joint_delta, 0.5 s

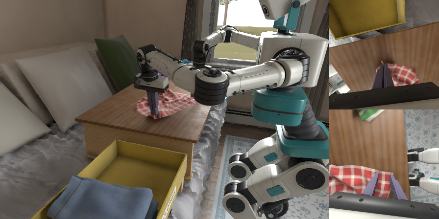R joints 101 32 -102 108 -83 82 1, 415 -109 774, 0 0 -100, -96 27 0, 40. L joints 82 47 -74 85 96 -90 123, 525 230 797, 0 -26 -97, 100 -6 2, 2. Torso joints 202. Base. Camera 193 1060 1184, 30 -87 -39, -94 -33 2

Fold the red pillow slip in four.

R496499499499496497500500 L500500500500500500500502 B500500500
